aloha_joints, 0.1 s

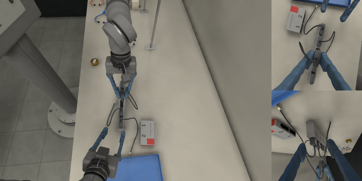R joints 55 47 -51 68 -98 101 65, 591 -253 914, -5 76 -64, -100 -7 -1, 54. L joints 85 9 -84 78 -122 91 -30, 578 -101 968, 9 -29 -95, -95 -32 1, 13. Camera 679 -343 1499, -9 45 -89, 96 27 4
[1.476, 0.161, -1.460, 1.364, -2.131, 1.593, -0.521, 0.11, 0.966, 0.813, -0.898, 1.186, -1.705, 1.766, 1.140, 0.44]

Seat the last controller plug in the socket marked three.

[1.409, 0.164, -1.487, 1.377, -2.163, 1.527, -0.512, 0.00, 1.096, 0.675, -1.059, 0.902, -1.772, 1.937, 0.826, 0.44]
